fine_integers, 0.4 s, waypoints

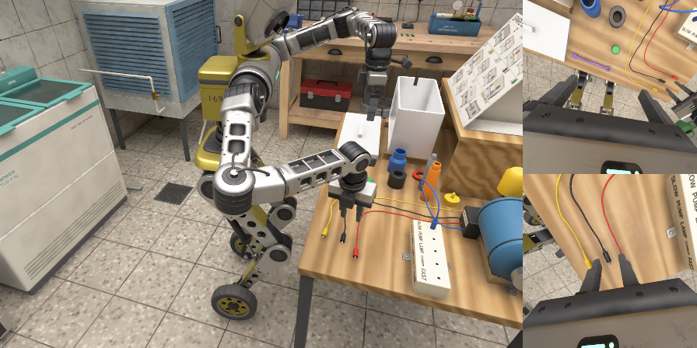R 361 -329 96, 13 16 -98, 93 -36 6, 31. L 400 -52 286, 0 0 -100, 0 -100 0, 110. Base. Camera 233 -1038 727, -14 80 -59, 99 16 -1
36067,-32911,9584,-25273,-17409,-3022,3127,40008,-5236,28600,31415,0,3,11000,0,0,0

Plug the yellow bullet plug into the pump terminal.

30385,-31753,6607,-26419,-19731,3013,3127,40029,-5248,28575,31416,-1,8,11000,-14,-1,-2
